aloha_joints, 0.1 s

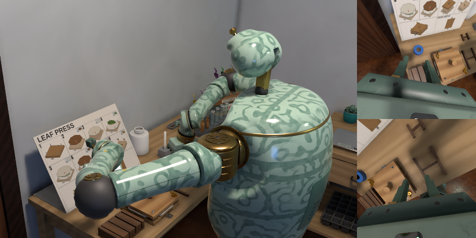R joints 91 32 -108 123 88 -90 -36, 394 -103 952, 24 2 -97, -35 -93 -10, 42. L joints 92 70 -102 126 72 -55 -127, 468 244 1023, 52 -30 -80, -49 -87 1, 42. Torso joints 384. Base. Camera -338 1020 1759, 50 -76 -42, -83 -56 4
[1.607, 1.229, -1.786, 2.207, 1.264, -0.959, -2.211, 0.38, 1.587, 0.562, -1.886, 2.142, 1.530, -1.566, -0.623, 0.38, 0.384, 0.000, 0.000, 0.000]

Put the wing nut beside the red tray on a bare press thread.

[1.608, 1.229, -1.786, 2.208, 1.264, -0.961, -2.208, 0.38, 1.598, 0.682, -1.875, 2.202, 1.438, -1.530, -0.829, 0.38, 0.384, 0.000, 0.000, 0.000]
